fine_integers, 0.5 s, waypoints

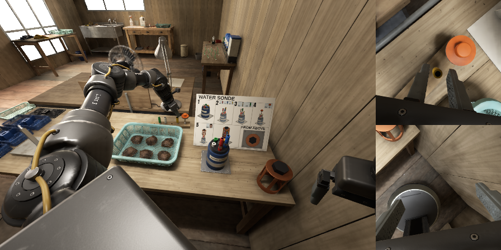R 370 -125 359, 19 -23 -95, 6 -97 25, 110. L 623 576 104, 36 -12 -92, -32 -95 0, 27. Head 40 41. Camera 115 55 633, 58 49 -65, 64 -76 0
36950,-12494,35917,28835,1277,2714,11000,62321,57605,10399,29826,-4861,5924,2733,7004,7115

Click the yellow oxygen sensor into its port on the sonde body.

36918,-12536,35916,28838,1268,2713,11000,62256,57478,7248,29761,-4824,6059,2734,7004,7115
